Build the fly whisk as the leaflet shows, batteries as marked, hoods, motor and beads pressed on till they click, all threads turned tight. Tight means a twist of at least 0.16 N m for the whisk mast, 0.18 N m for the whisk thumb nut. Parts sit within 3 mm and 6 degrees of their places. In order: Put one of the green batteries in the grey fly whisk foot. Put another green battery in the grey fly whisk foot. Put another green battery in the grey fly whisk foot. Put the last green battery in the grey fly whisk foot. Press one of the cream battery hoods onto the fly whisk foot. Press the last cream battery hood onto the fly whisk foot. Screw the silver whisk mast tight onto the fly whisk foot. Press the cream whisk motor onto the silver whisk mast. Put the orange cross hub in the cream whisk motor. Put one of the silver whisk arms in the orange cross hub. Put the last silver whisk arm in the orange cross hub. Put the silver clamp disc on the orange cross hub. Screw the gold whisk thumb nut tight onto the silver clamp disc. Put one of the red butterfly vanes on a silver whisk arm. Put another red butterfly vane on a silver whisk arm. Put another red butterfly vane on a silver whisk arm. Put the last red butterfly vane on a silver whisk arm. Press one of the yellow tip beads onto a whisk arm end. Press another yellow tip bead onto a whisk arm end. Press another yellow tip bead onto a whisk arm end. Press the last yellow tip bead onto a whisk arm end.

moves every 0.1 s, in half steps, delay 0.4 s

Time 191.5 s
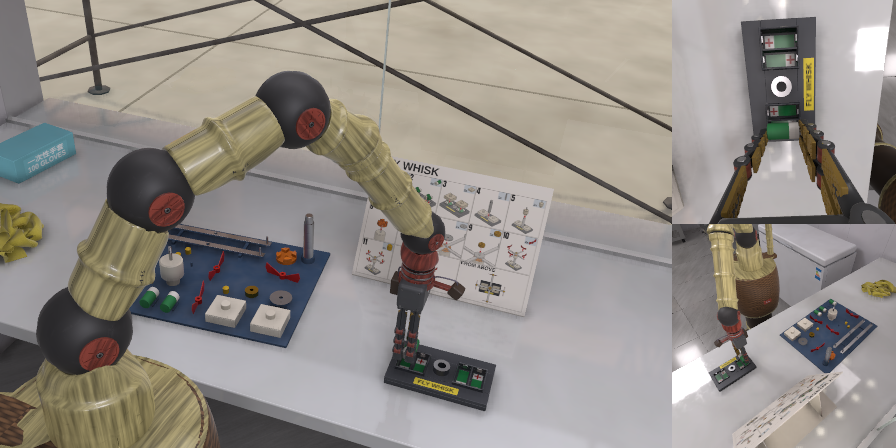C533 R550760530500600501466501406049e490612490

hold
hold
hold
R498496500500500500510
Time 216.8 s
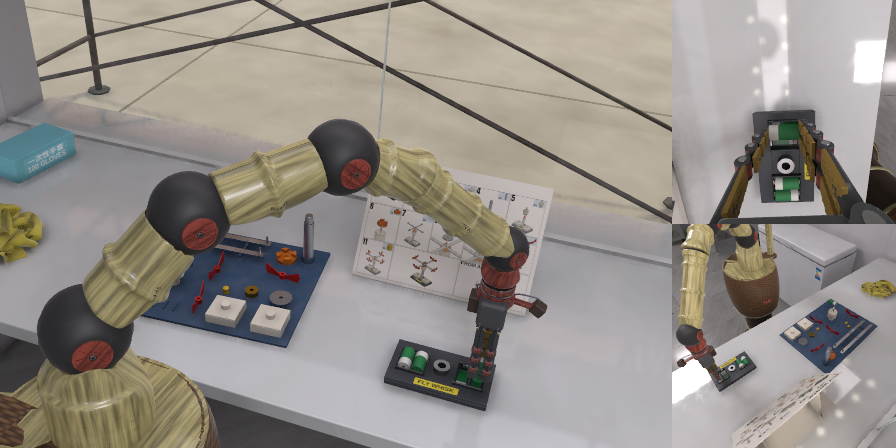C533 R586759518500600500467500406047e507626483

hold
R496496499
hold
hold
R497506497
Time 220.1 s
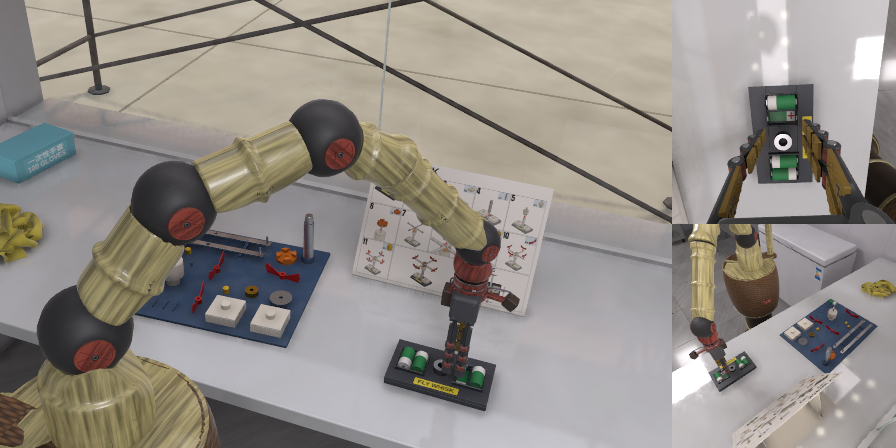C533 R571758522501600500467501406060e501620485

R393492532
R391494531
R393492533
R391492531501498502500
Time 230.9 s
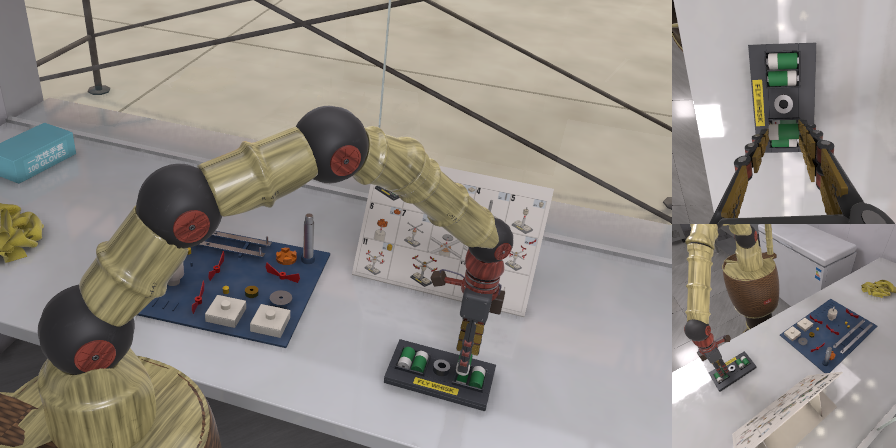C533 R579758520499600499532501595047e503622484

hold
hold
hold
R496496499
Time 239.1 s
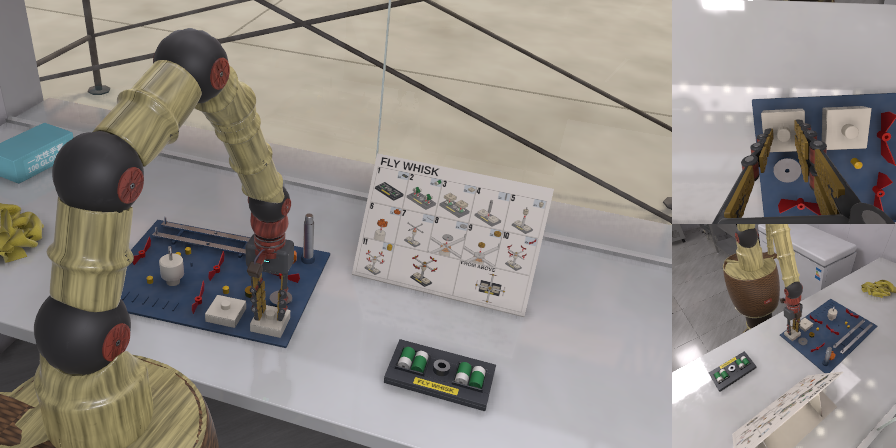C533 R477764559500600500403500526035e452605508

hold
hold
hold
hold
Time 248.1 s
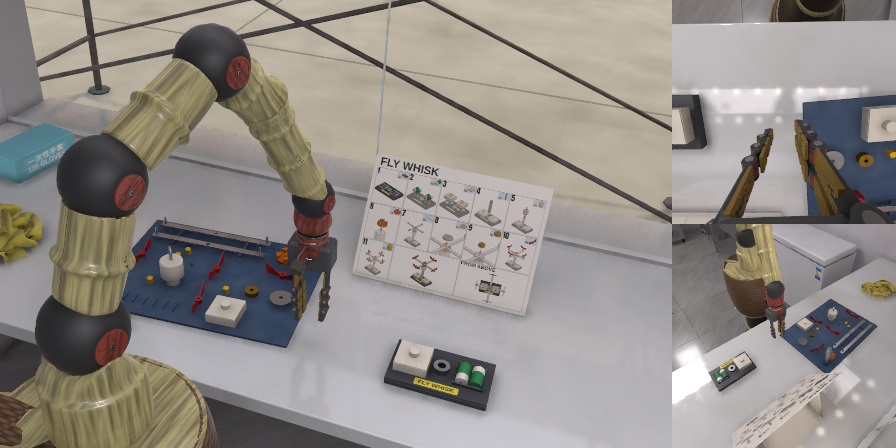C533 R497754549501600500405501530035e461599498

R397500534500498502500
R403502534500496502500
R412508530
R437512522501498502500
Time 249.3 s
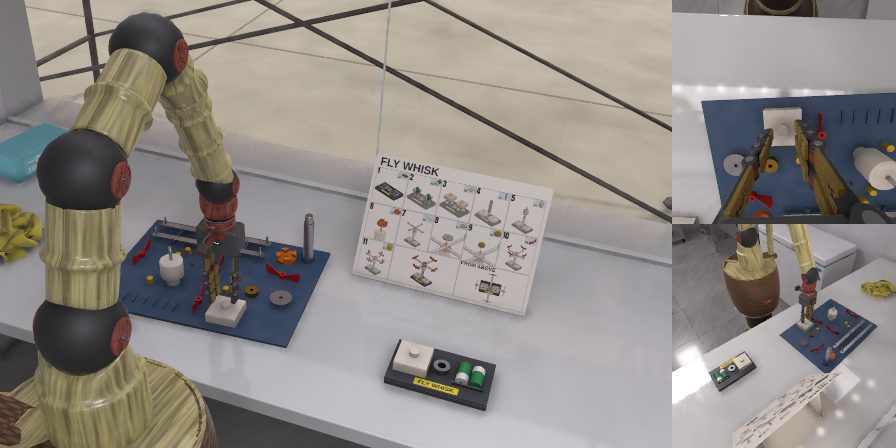C533 R451759566500600500403500526035e437600510

R505498497
hold
R505498497
hold
Re502498511
hold
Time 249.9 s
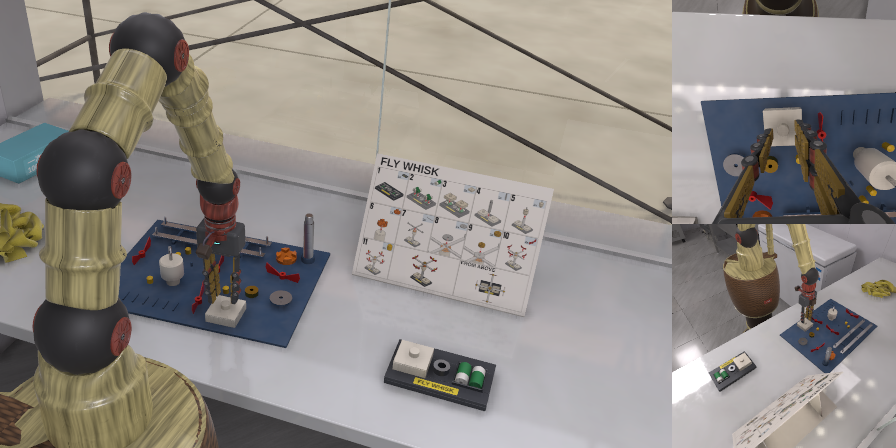C533 R452759566500600500403500526035e437600510

hold
R501510496
R500522498
R500522498
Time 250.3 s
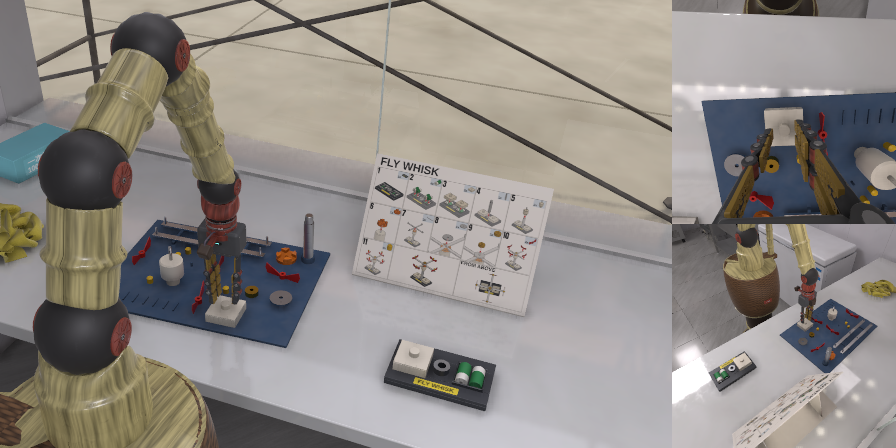C533 R452759566500600500403500526035e438600510

R502512500
R500506498
R501502496
hold
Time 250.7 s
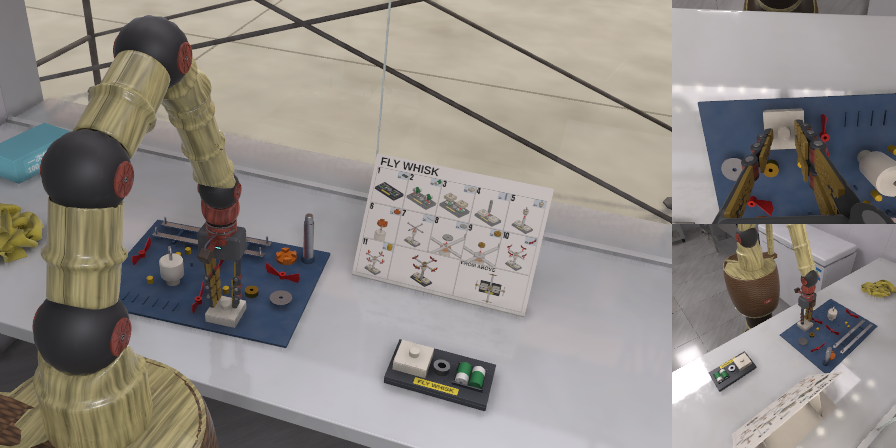C533 R452762566500600500403500526035e438602512

hold
R500496498500500500475
hold
hold
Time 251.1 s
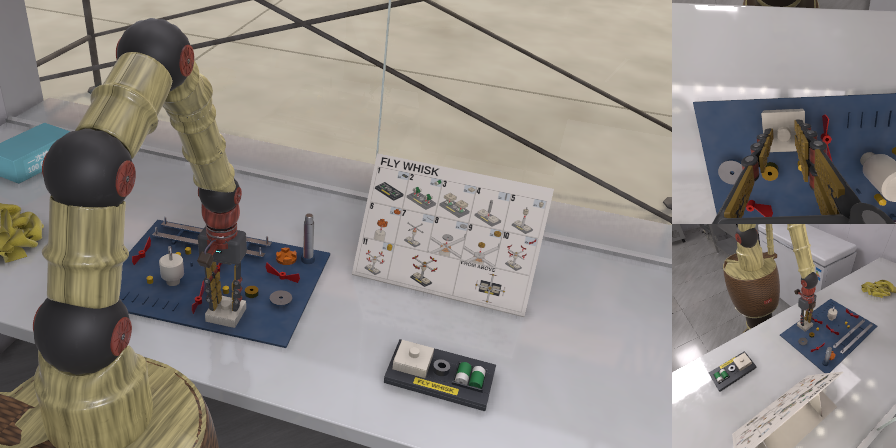C533 R452764566500600500403500526035e438603513

hold
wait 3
R500498498
hold
hold
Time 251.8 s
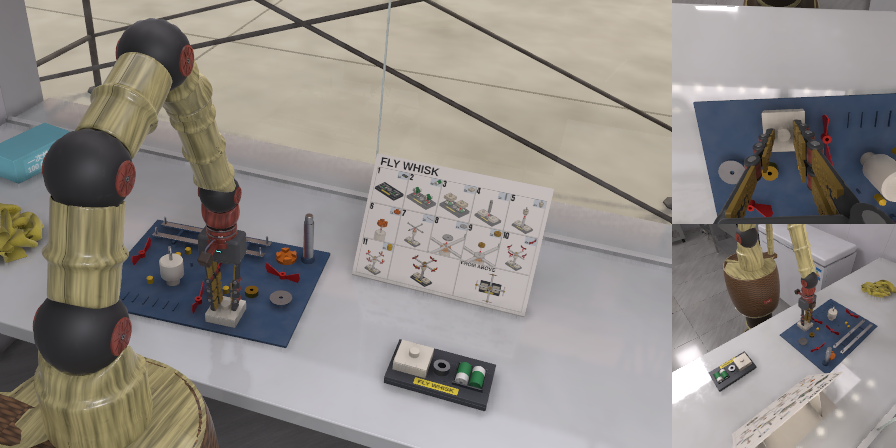C533 R452764566500600500403500526026e438603513

hold
hold
R512474495
R525452490
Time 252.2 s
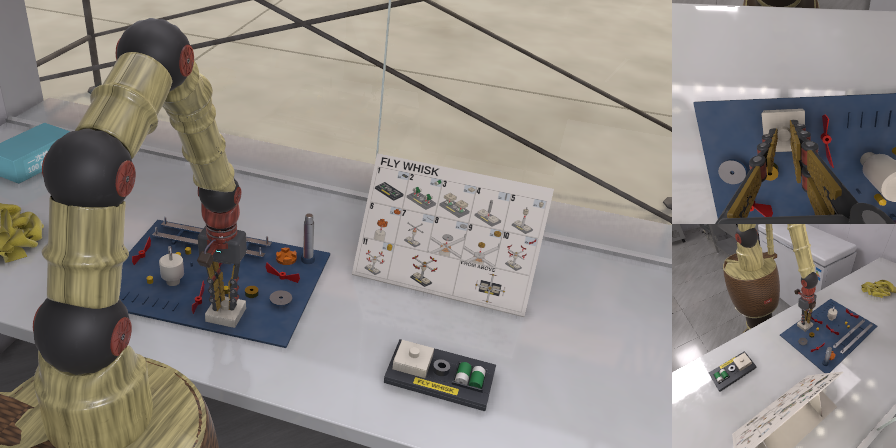C533 R452764566500600500403500526020e438603513

R555444478502502500500
R580456466
R598470462
R602480461498502500500
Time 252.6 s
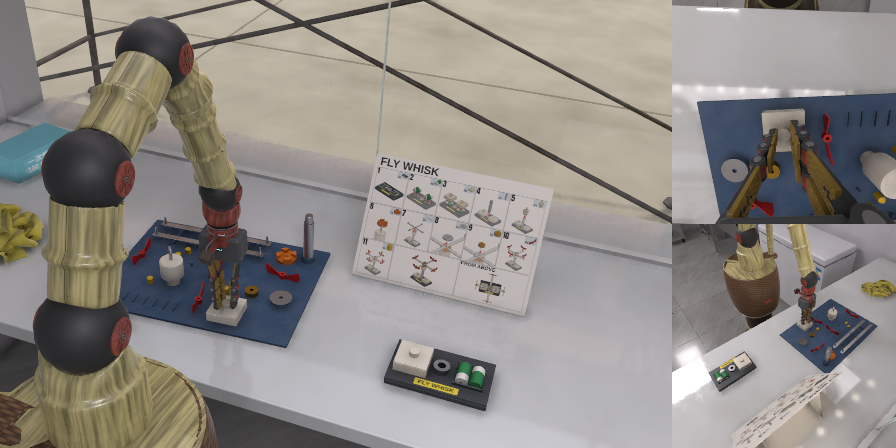C533 R453761565500600500403500526019e438603512

R602488461
R602490461499502498500
R604492462
R604492462499502498500
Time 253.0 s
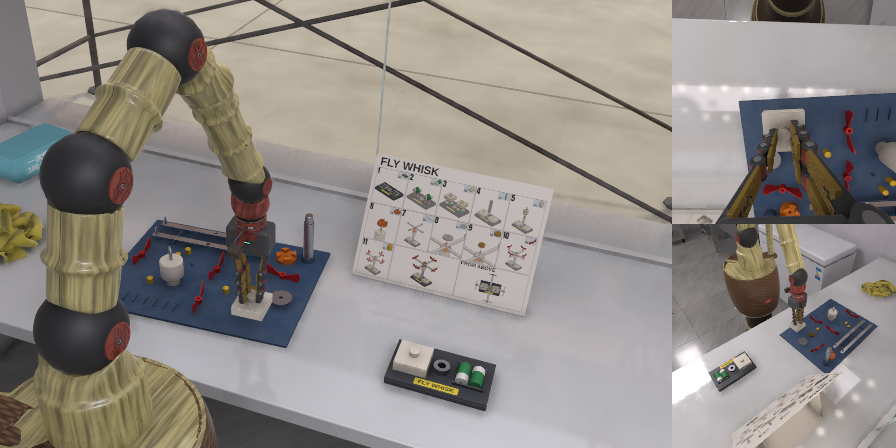C533 R470753559499600501404499527019e445597504

R602492461499502498500
R602490463
R602492461499502498500
R604490462
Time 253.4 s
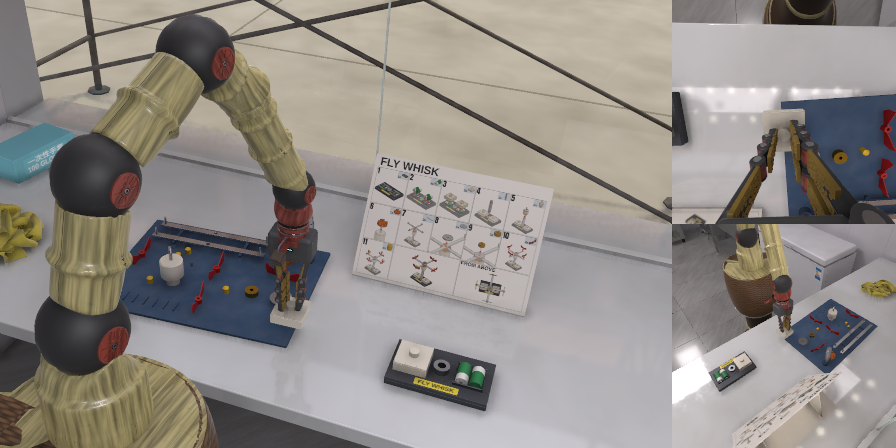C533 R492752551499600500404499528019e456597499

R602490461499502498500
R600492461499502498500
R602492463
R602490463500502498500
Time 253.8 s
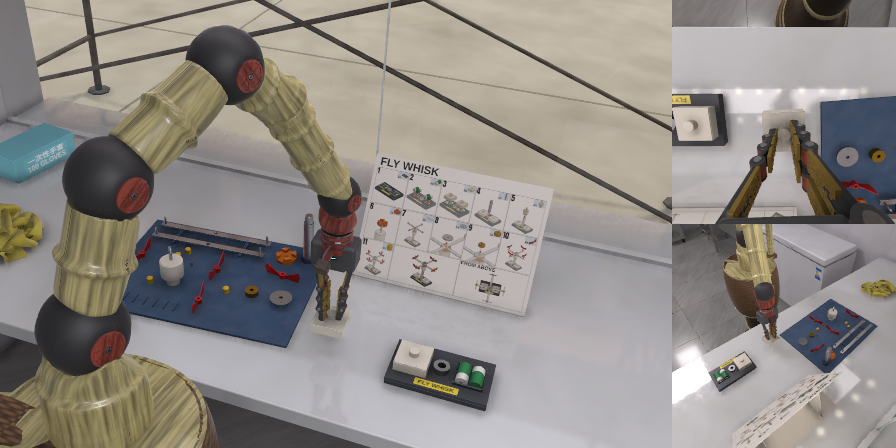C533 R513750544499600500404499529019e466599495

R600490463
R600490463499502498500
R600490463499502498500
R600492463
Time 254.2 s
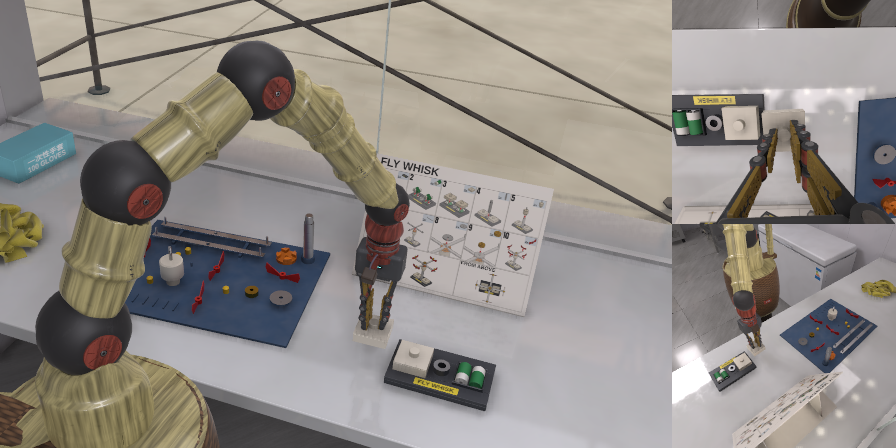C533 R535749536499600500405499530019e477602491

R600494463500502498500
R597500464
R591510467499502498500
R577522472
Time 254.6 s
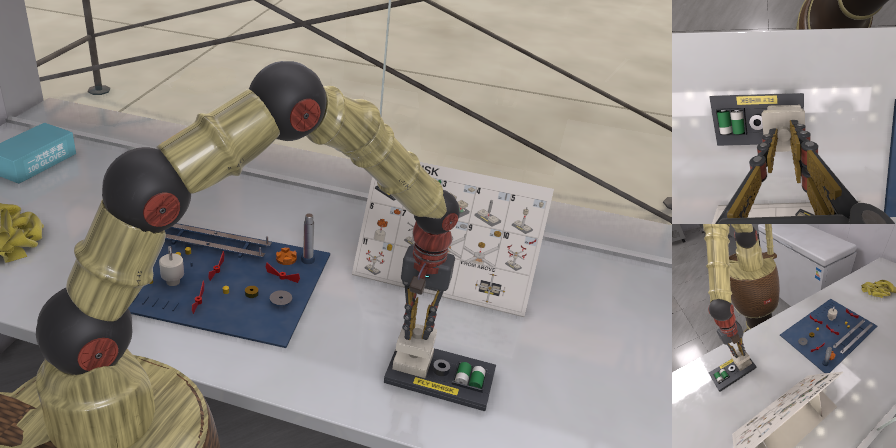C533 R557748528499600500405499532019e488607487

R550526481
R523524491501502496500
R503514497
R496506499
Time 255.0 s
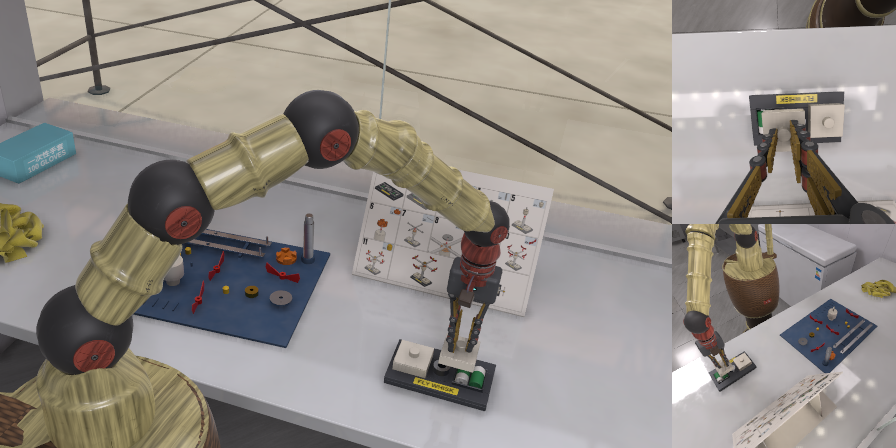C533 R577750521498600499406499533019e499616484

hold
R498498500
hold
hold
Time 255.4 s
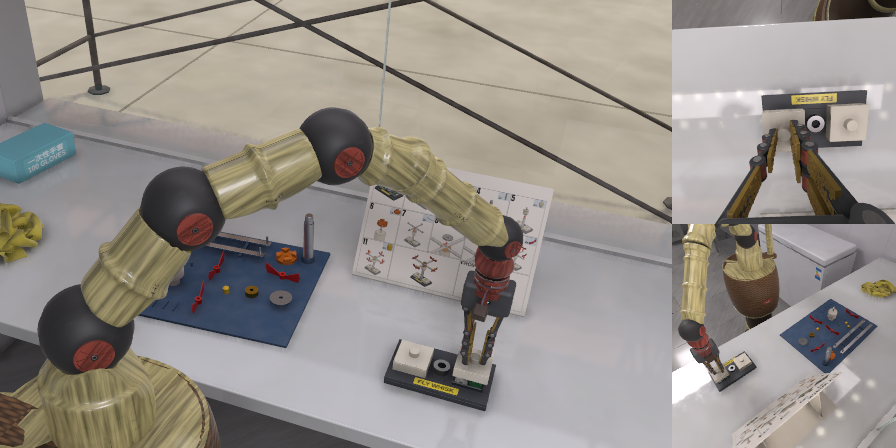C533 R582755519500600500406500534019e504622483

hold
hold
hold
R494494501
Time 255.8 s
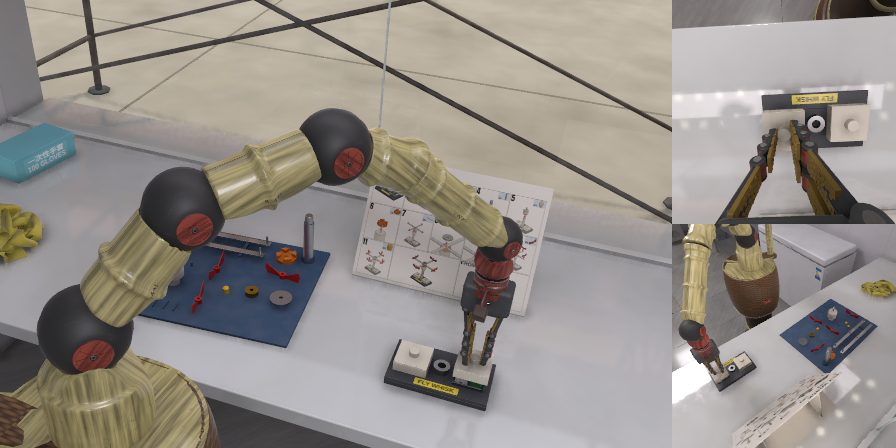C533 R583755519500600500406500534019e504623483

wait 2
R496496499
hold
R497498497
R497506497
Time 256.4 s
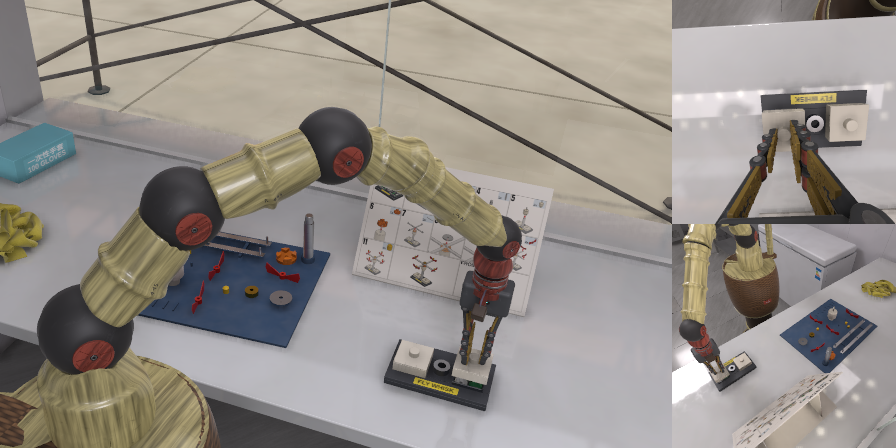C533 R582755519500600500406500534019e504622483

R497514497
R496518499
R498516500
R498512500
R498506500
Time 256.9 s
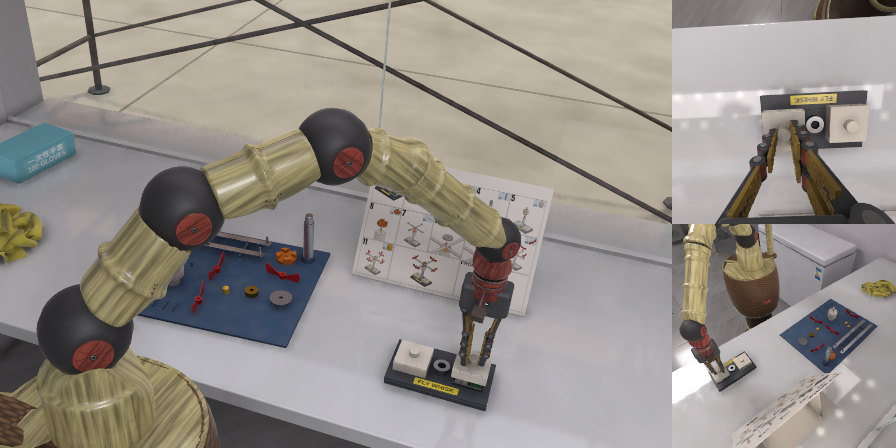C533 R582756519500600500406500534019e504622483

hold
hold
R497504497
R497510497
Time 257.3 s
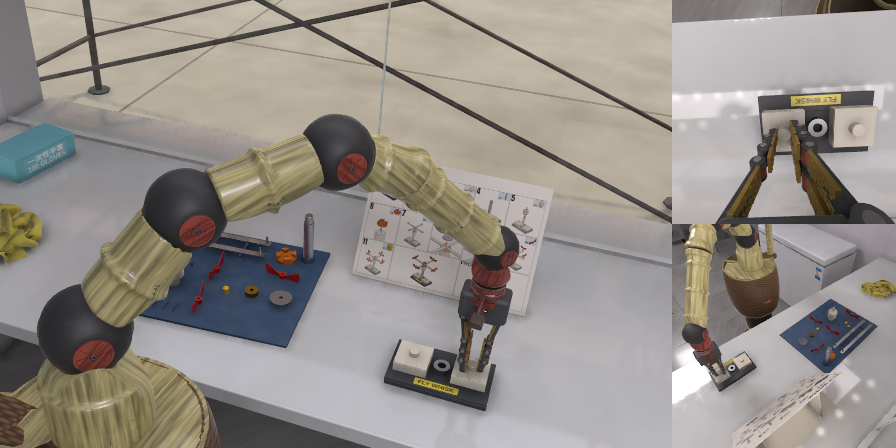C533 R582760519500600500406500534019e505625484

R496514499
R496518499
hold
hold
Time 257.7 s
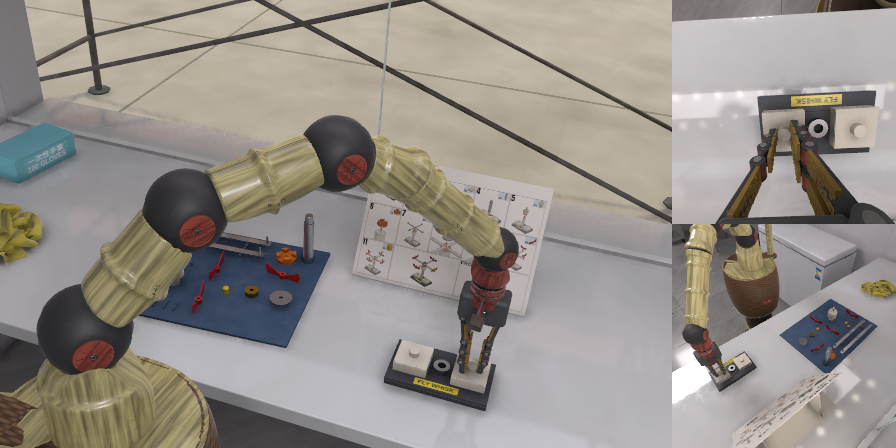C533 R582761519500600500406500534019e506626484

hold
R496510499
R496502499
R496496499
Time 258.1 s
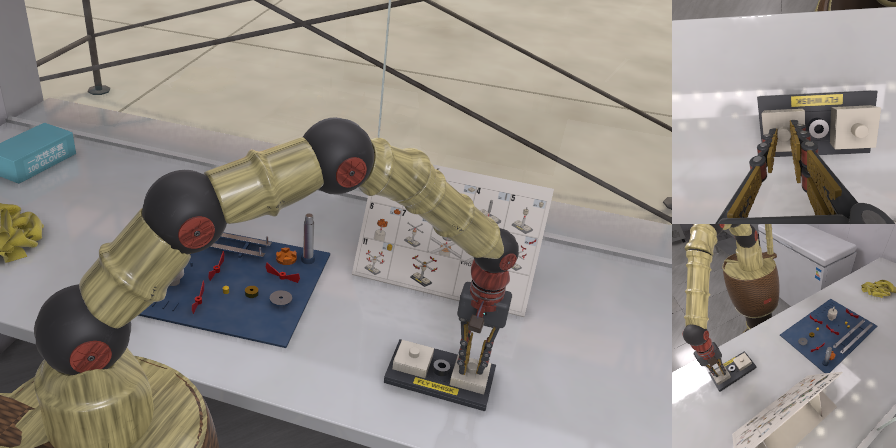C533 R582762519500600500406500534019e506627484

R496490499
hold
R496488499
hold
hold
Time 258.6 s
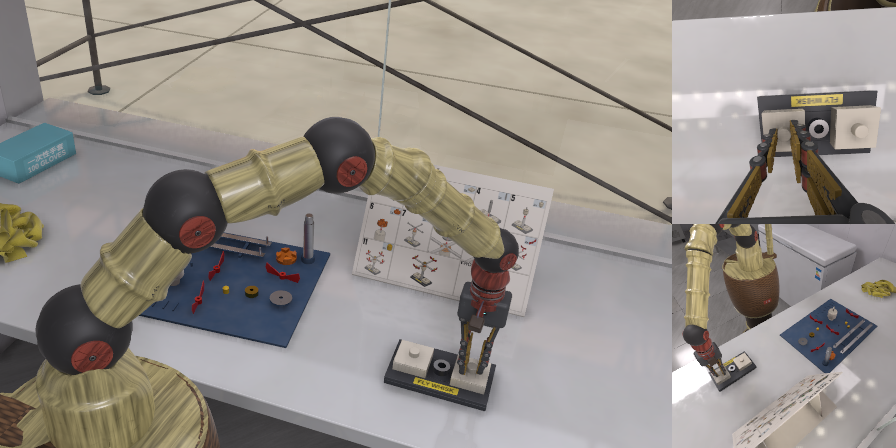C533 R582762519500600500406500534019e506626484

R496488499500500500510
hold
hold
hold
hold
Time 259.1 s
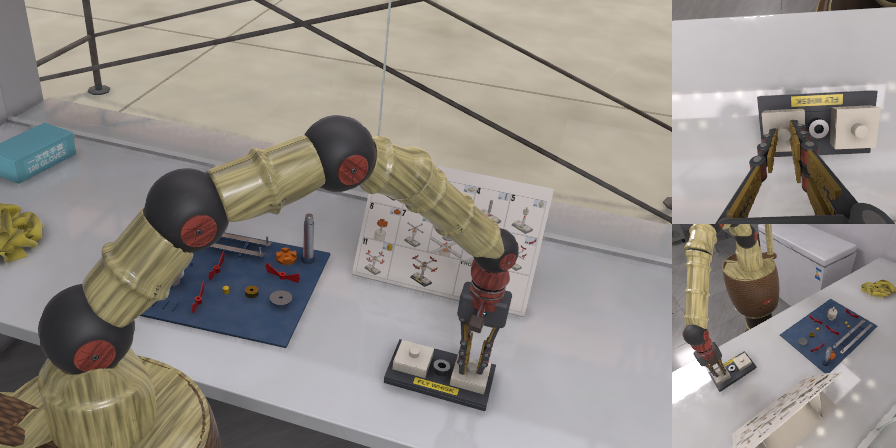C533 R582761519500600500406500534019e505625484

hold
hold
hold
hold
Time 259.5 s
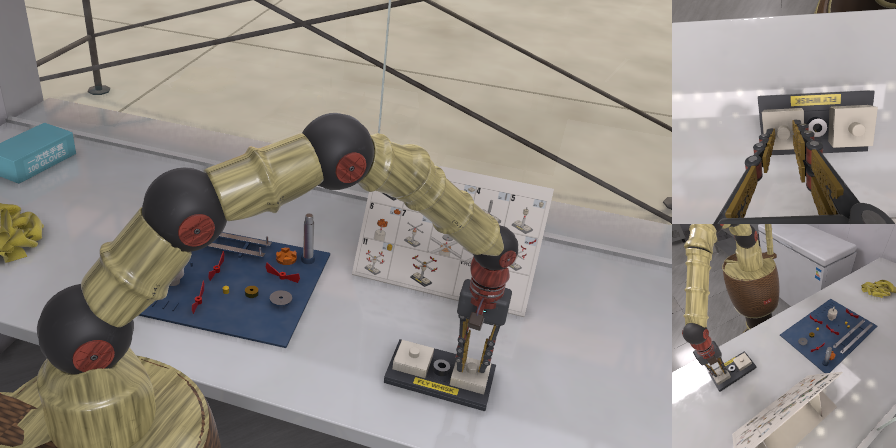C533 R582760519500600500406500534030e505625484

R497496497
hold
hold
hold
R498498500
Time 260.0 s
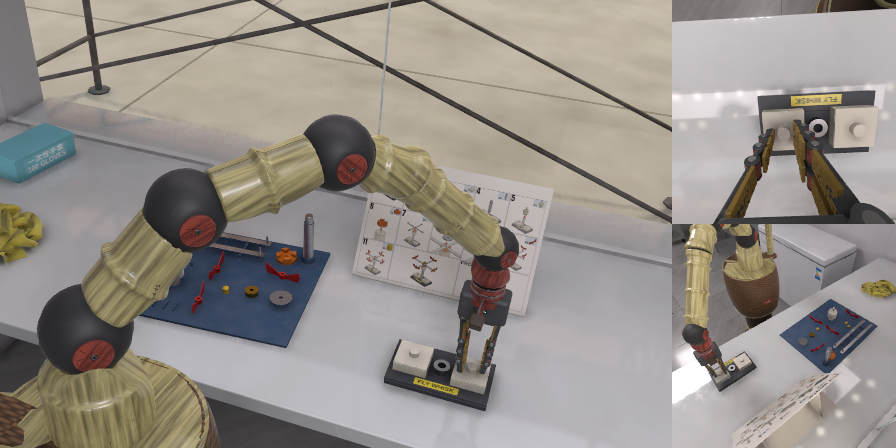C533 R582761519500600499406500534029e505625484

hold
hold
hold
R493472502
R487452511500498500510
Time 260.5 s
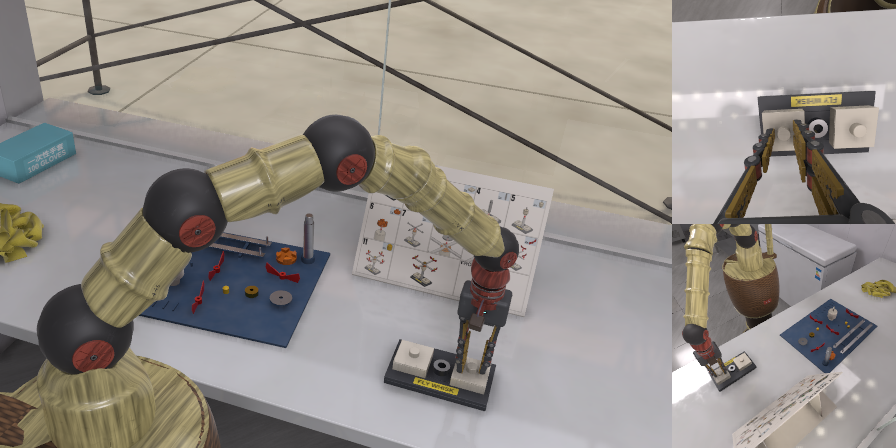C533 R582761519500600499406500534029e506625484

R466444539
R439456563
R427464581500498500500
R426470585
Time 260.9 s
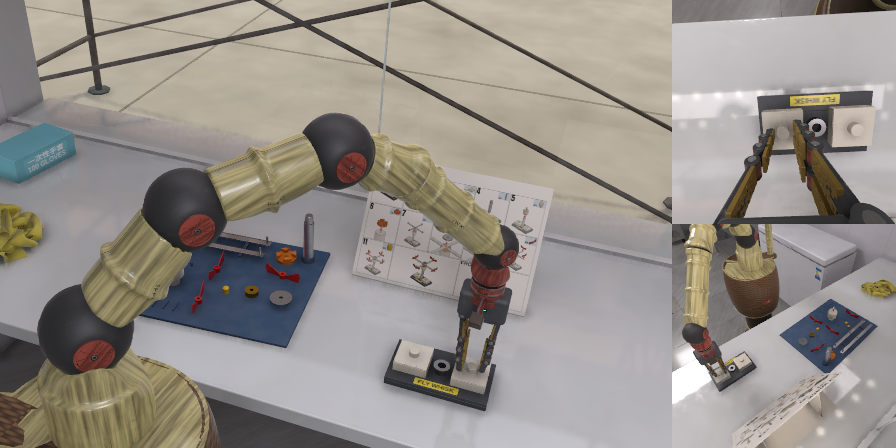C533 R581758520500600500406500534029e505625484

R426474583500498500500
R426472583
R424472582501498502500
R426470585501498502500
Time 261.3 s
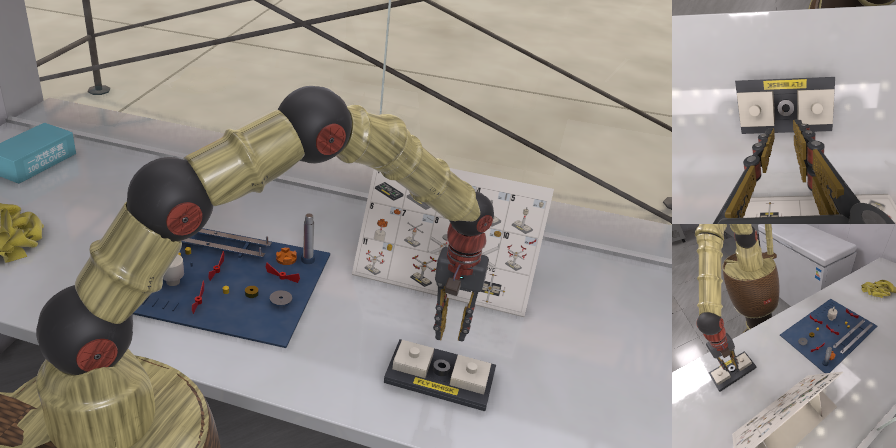C533 R569749533500600499405501532033e497617489

R424472582
R424474584500498500500
R426472585502496500500
R426472585
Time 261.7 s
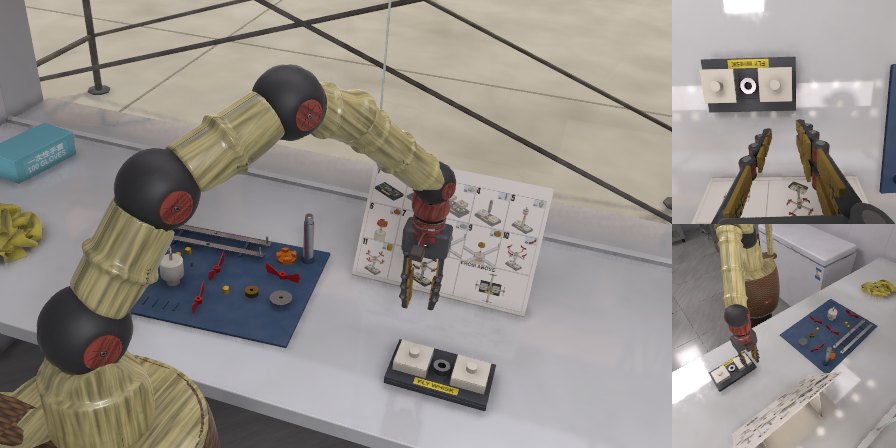C533 R554744551500600499405501531039e488612497

R426472583
R426472583502498500500
R426472585
R424472584
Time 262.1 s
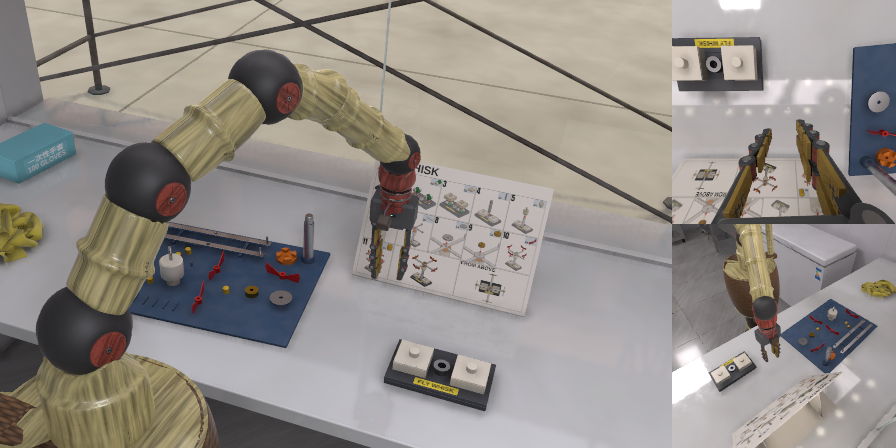C533 R539739570501600499404501529039e479610505

R424474584500498502500
R426472583
R426476583502498500500
R426480583502498500500
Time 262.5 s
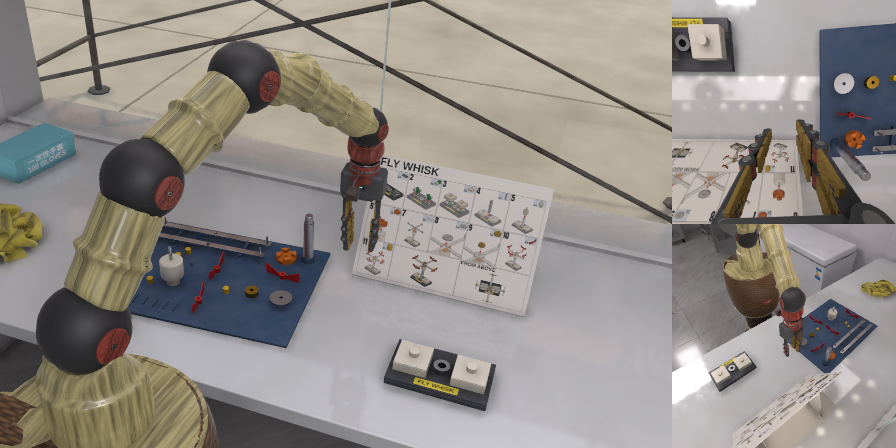C533 R524734588501600500404501528039e470610512

R429490579502496500500
R437504573
R457518549
R477522525
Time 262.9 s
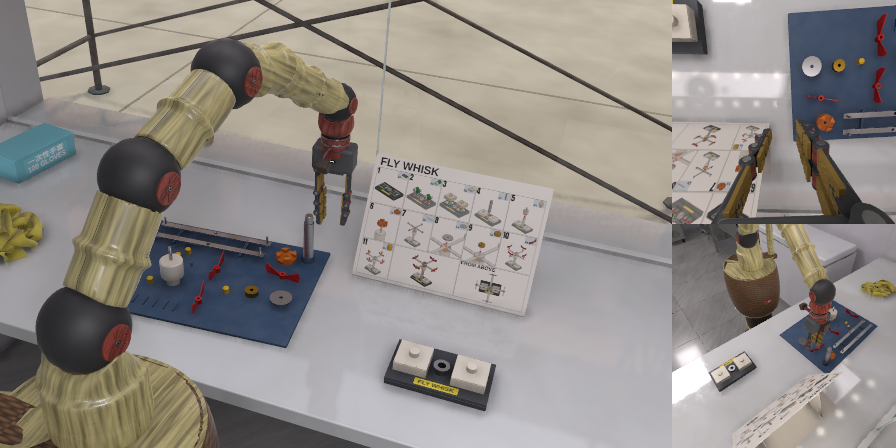C533 R508730606500600499404501527039e463612521

R492516506
R499508498
hold
hold
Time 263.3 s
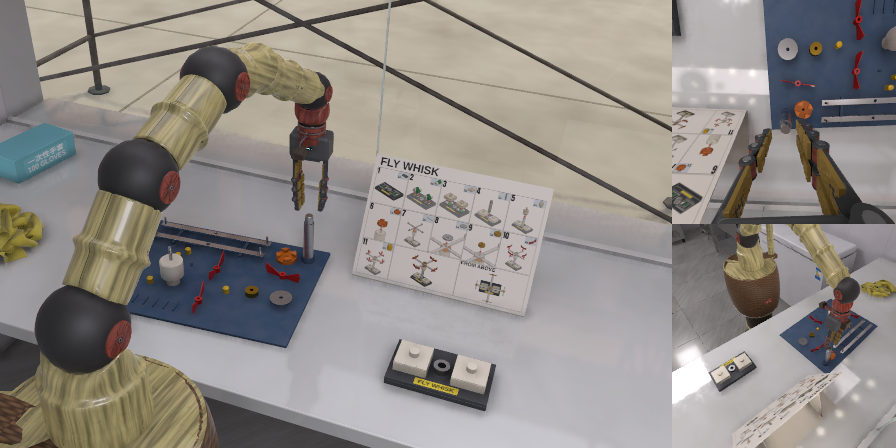C533 R496732619501600499403501526039e457619529

hold
hold
hold
hold
